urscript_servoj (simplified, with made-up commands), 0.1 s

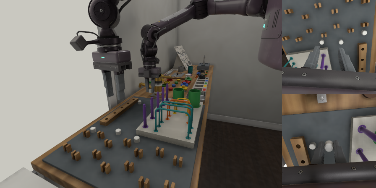R joints 101 29 -121 82 -66 13 52, 550 -186 85, 0 0 -100, -100 -1 0, 19. L joints 120 33 -123 99 -70 21 48, 503 176 190, 0 0 -100, 97 -25 0, 40. Torso joints 734. Base. Camera 249 496 327, 44 -83 -33, -89 -45 -5
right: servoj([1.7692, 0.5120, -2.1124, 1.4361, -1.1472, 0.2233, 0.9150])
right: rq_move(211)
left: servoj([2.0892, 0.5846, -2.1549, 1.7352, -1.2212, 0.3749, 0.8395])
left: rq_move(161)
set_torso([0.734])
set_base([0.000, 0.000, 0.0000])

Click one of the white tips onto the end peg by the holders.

right: servoj([1.8698, 0.6004, -2.0894, 1.6191, -1.2181, 0.2195, 0.9841])
right: rq_move(254)
